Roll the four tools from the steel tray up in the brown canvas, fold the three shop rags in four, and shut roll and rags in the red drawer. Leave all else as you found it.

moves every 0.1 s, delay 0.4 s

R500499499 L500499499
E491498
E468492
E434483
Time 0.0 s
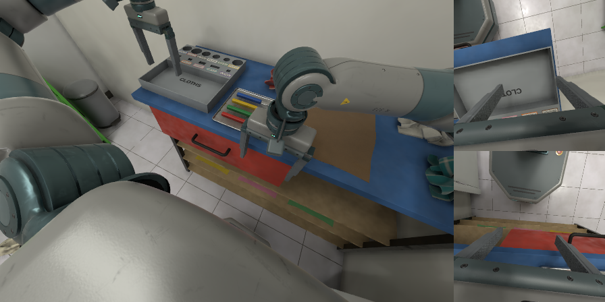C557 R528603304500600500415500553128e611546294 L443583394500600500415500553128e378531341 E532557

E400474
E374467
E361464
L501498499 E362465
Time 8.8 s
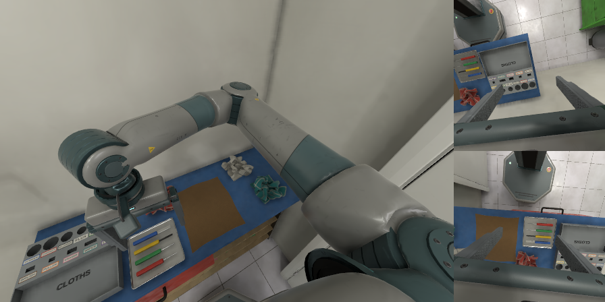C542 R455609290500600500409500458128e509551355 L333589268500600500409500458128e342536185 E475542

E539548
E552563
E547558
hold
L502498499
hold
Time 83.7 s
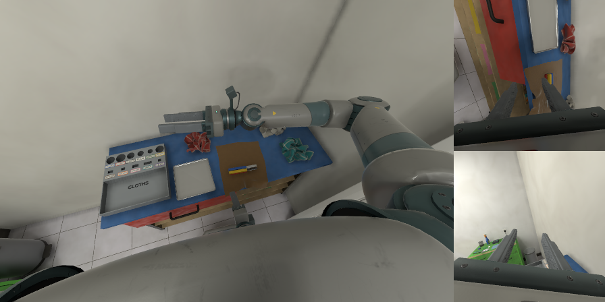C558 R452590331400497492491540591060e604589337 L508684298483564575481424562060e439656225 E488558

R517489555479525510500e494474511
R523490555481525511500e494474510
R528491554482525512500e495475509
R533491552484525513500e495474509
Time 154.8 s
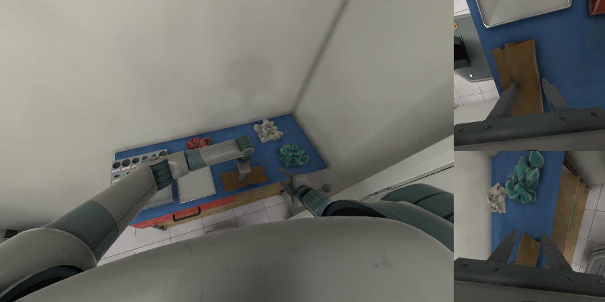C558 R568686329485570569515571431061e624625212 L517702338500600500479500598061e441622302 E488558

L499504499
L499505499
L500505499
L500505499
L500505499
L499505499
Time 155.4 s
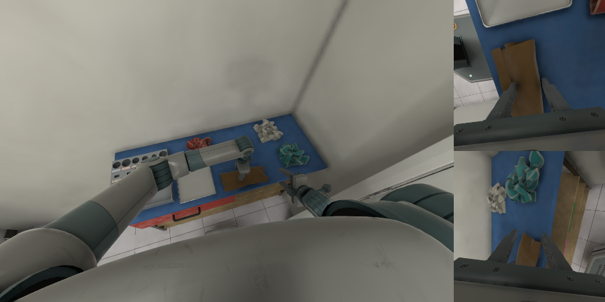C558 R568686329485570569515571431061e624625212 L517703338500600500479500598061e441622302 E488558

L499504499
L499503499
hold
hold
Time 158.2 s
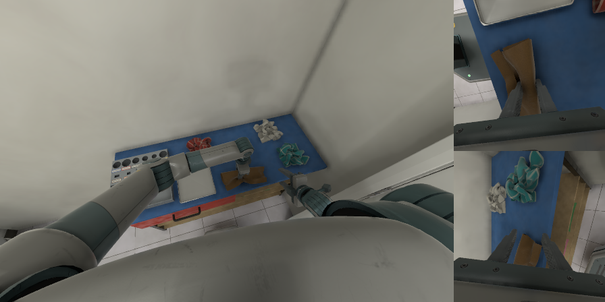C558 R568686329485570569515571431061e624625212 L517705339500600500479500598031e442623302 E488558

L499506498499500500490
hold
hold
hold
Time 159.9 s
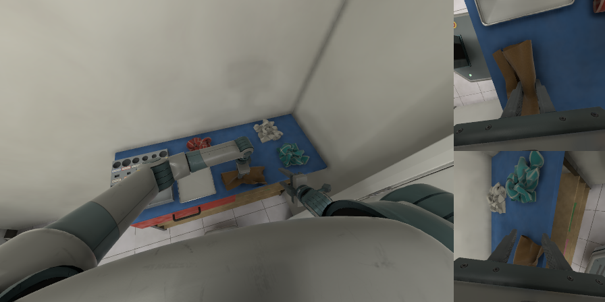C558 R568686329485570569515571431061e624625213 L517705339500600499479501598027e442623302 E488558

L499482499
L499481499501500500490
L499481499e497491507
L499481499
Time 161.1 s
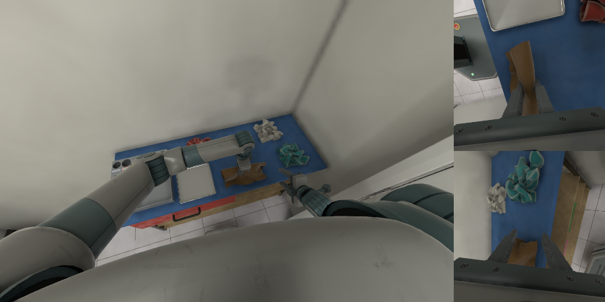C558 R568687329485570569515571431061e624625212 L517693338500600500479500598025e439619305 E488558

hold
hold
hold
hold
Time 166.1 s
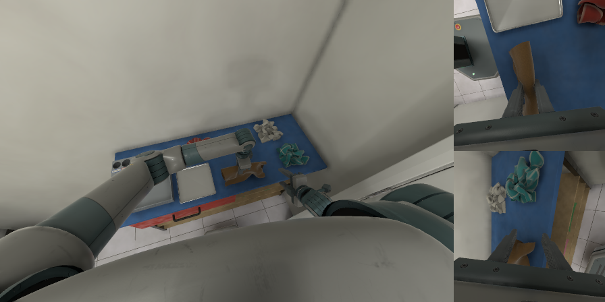C558 R568687329485570569515571431061e624625212 L517691338500600500479500598024e438618305 E488558

Le502462524
L499495501500497500500e503468519
L500490504500492500500e503478513
L501485506500487500500
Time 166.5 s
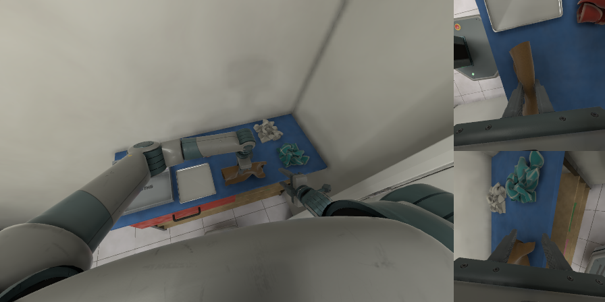C558 R568687329485570569515571431061e624625212 L517690338500600501479499598024e437610311 E488558

L503482508500485500500
L503480508500484500500
L504480508500484500500
L503481508500484500500
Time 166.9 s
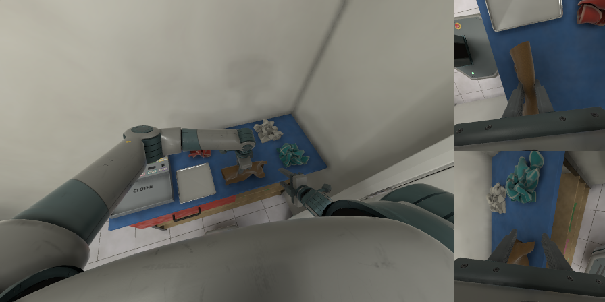C558 R568687329485570569515571431061e624625212 L517690338500600501476499597024e438600318 E488558

L503481508500484500500
L503481508500484500500
L503481508501484500500
L503481508501484500500
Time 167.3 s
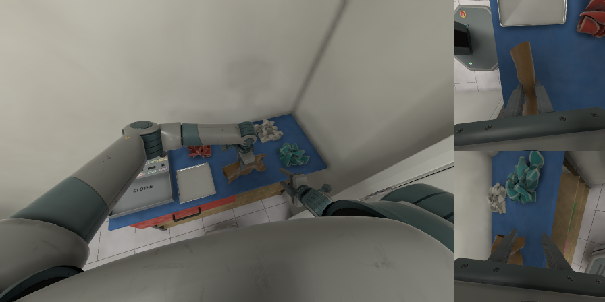C558 R568686329485570569515571431061e624625212 L518684341500600500460500592024e438598319 E488558

L503481507501484500500
L505482508500483500500
L506486508500482500500
L507489508500482500500
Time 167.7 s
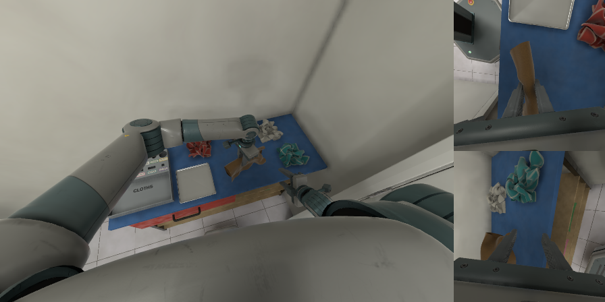C558 R568686329485570569515571431061e624625212 L519678344500600500445500584024e439596320 E488558

L508490507500482500500e510496501
L508491507501482500500e510496501
L508490507501482499500
L507491508501481499500
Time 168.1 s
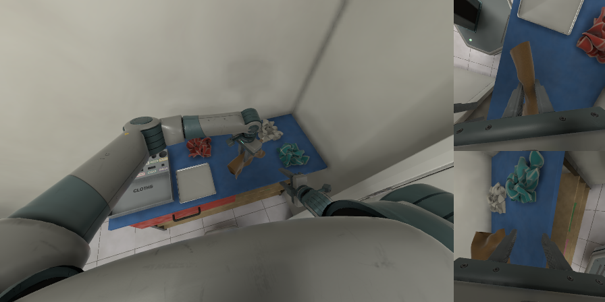C558 R568686329485570569515571431061e624625212 L521673346499600500431500572024e441595320 E488558

L508491508500482500500
L508491507500482500500
L508491507500482500500
L508491507501481500500
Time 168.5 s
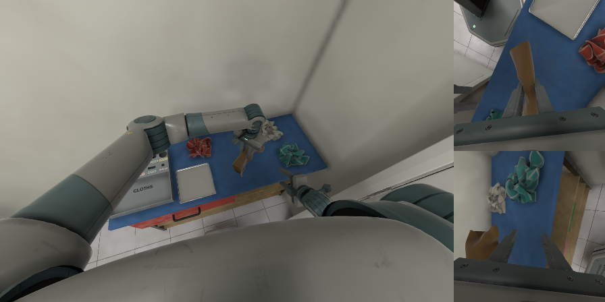C558 R568686329485570569515571431061e624625212 L524671349499600500418499558024e444594321 E488558

L507491508501481500500
L508491508501482500500
L508490508500482500500
L508491507500482500500
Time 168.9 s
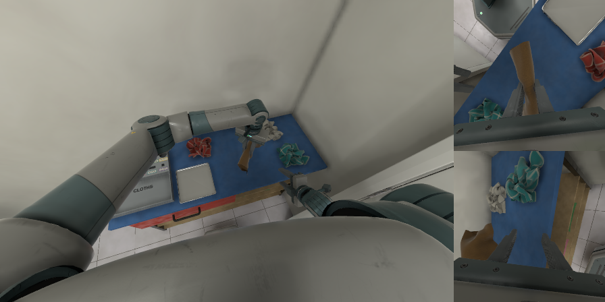C558 R568686329485570569515571431061e624625212 L526669352500600500409500541024e447594321 E488558

L508491507500482500500
L508491507501482500500
L507491507501482500500e513494501
L507491508501481500500
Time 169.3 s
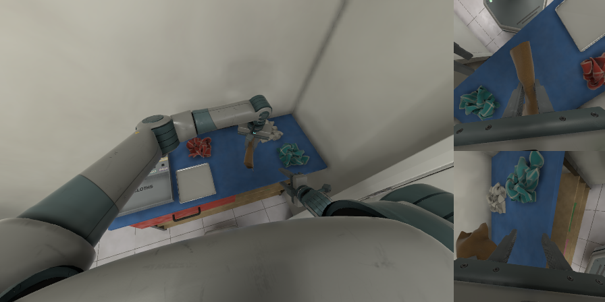C558 R568686329485570569515571431061e624625212 L529666355500600500402500522024e451593320 E488558

L508490508500481499500
L508490508500481499500
L508491507500482500500
L507491507500482500500
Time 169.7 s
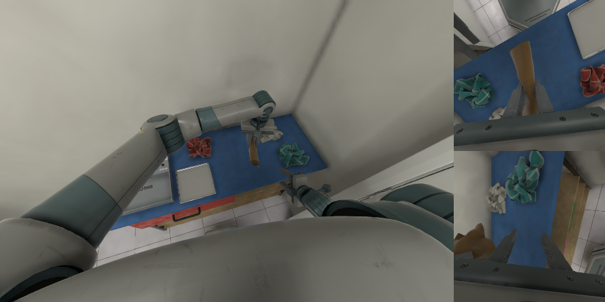C558 R568686329485570569515571431061e624625212 L531664357499600500400499502024e455593320 E488558

L508491507501482500500
L507491508501482500500
L508491507501482500500
L508490507500482500500
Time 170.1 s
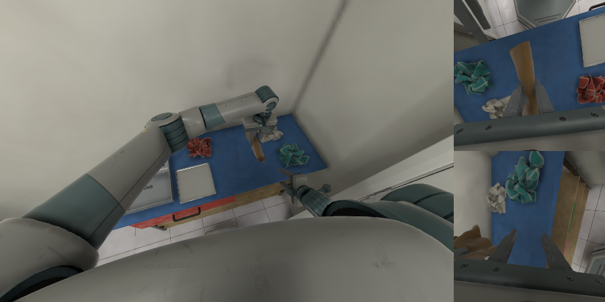C558 R568686329485570569515571431061e624625212 L534661360500600500402500482024e458591320 E488558

L508490507500481500500
L508491507500481500500
L508491507500482500500e516488500
L506493505501486500500e511487502
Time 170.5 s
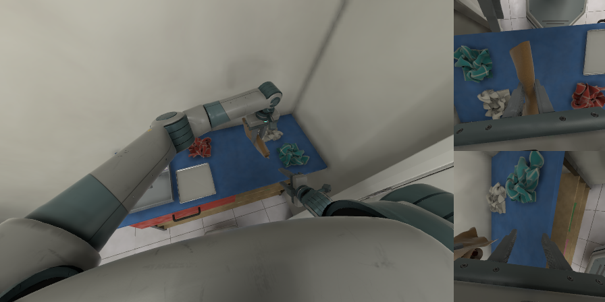C558 R568686329485570569515571431061e624625212 L537659363500600500407500463024e463590320 E488558

L503494503
hold
L499498500500498499500
hold
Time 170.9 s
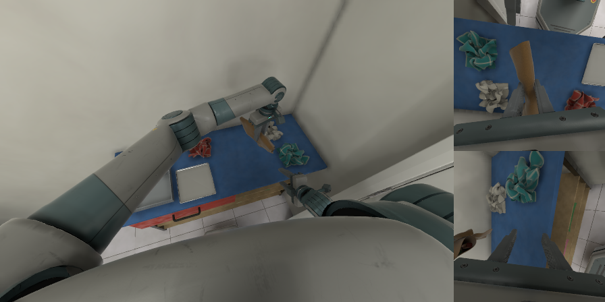C558 R568686329485570569515571431061e624625212 L539657365500600500416500446024e467588320 E488558

hold
hold
L499498498
hold
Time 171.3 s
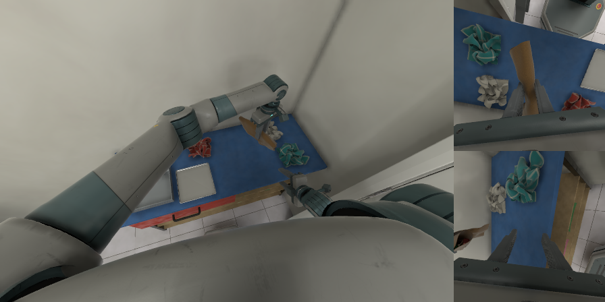C558 R568686329485570569515571431061e624625212 L540656366500600501420500440024e468585320 E488558

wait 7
L488500495500506501500
L477501491500512501500
L467502489499516500500
L462502487499518500500
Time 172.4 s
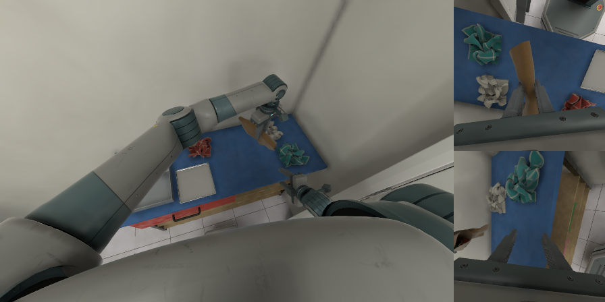C558 R568686329485570569515571431061e624625212 L540656366500600500421501439024e468586320 E488558

L461501487499519500500
L462501487499519500500
L462502487499519500500
L462502487499519500500e459502501
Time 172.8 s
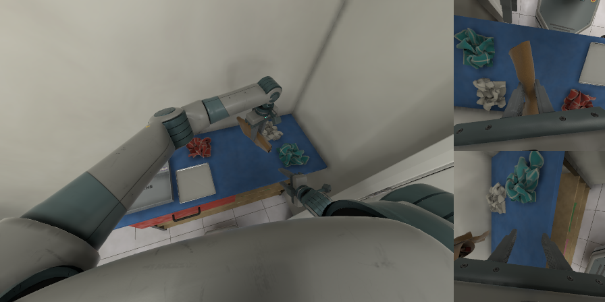C558 R568686329485570569515571431061e624625212 L534656364500600501414500449024e461587321 E488558

L461502487500519501500e459500501
L461502487500519501500
L461502487500519501500
L462502487499519500500
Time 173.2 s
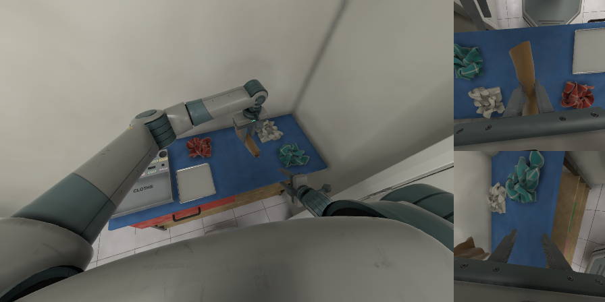C558 R568686329485570569515571431061e624625212 L523657361500600500406500467024e448590322 E488558

L462502487499519500500
L462502487499519500500
L462502487499519500500
L462502487500519500500
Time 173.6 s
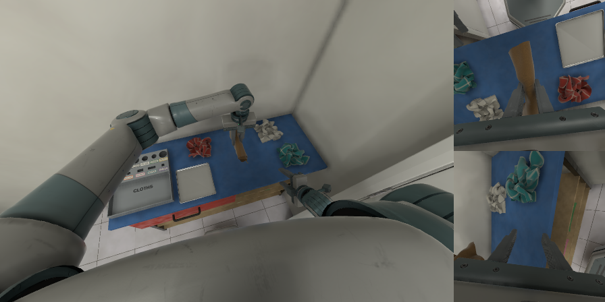C558 R568686329485570569515571431061e624625212 L511658357500600501401500487024e435590322 E488558

L462502487500519500500
L462502487500519501500e463494492
L461502487499519501500e464493492
L461502487499519501500e464492491
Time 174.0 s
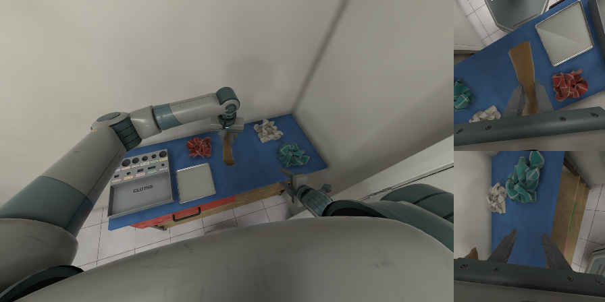C558 R568686329485570569515571431061e624625212 L500659354500600500400500508024e423591320 E488558

L462502487499519500500
L461502487500519500500
L457503486501518501500
L451503486502517502500
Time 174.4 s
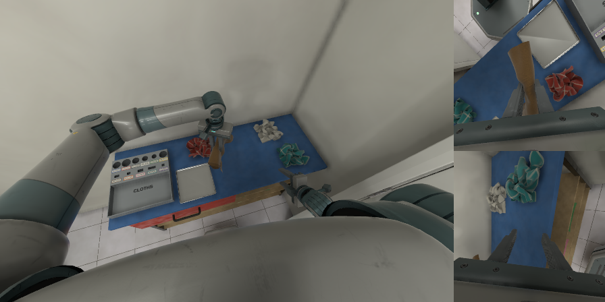C558 R568686329485570569515571431061e624625212 L488660350500600500404500528024e411590318 E488558

L448504486503516503500
L446504486504515504500
L446505486504515504500
L445504486504515504500e456489475
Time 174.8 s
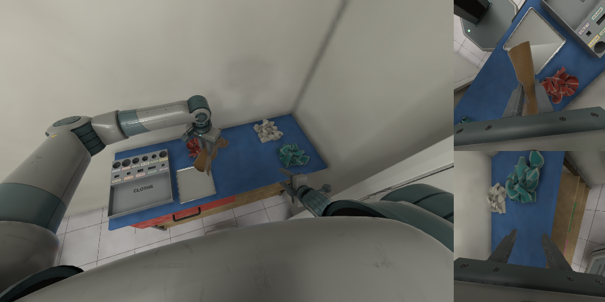C558 R568687329485570569515571431061e624625212 L476661346500600500411500546024e399588314 E488558

L445504486503515503500e456487473
L445504486503515503500
L446505486503515503500
L446505485504515504500
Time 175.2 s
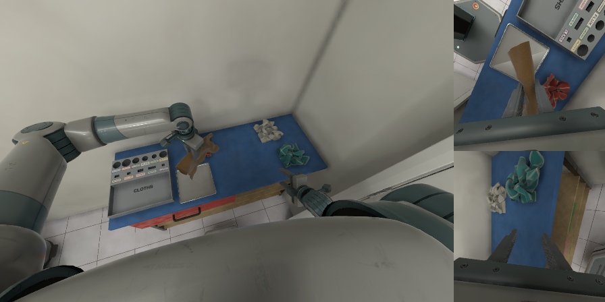C558 R568686329485570569515571431061e625625212 L460663343497600505421495560024e386587307 E488558

L446505486504515504500
L446504486504515504500
L447504486504515503500
L446504487504514503500e464486459
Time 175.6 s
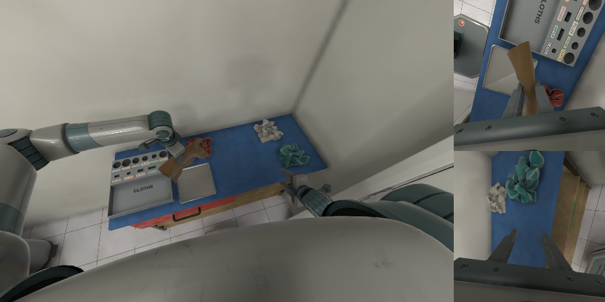C558 R568686329485570569515571431061e625625212 L443665339495599509432490572024e372583299 E488558

L447505486504515503500e466485458
L446504486504515504500e468485457
L447504486504515504500e469485455
L447504486505515504500e472486454
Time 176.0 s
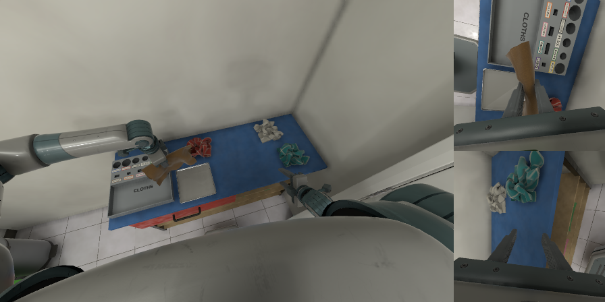C558 R568686329485570569515571431061e625625212 L427666335493599514445485582024e360580287 E488558

L447504486505515503500
L449505487504514503500
L458508489504510503500
L468511492504506502500
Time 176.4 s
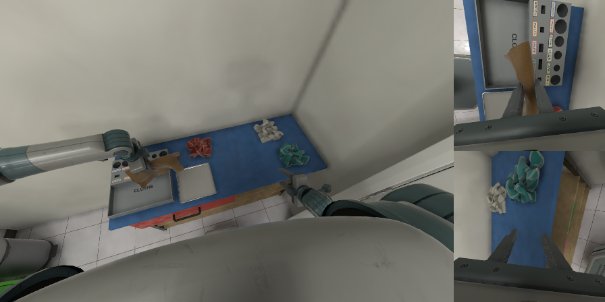C558 R568686329485570569516571431061e625625212 L410668331492598519459479589024e350575274 E488558

L476513495504502502500
L480514497504501502500
L482515497504500501500
L482515497505500501500
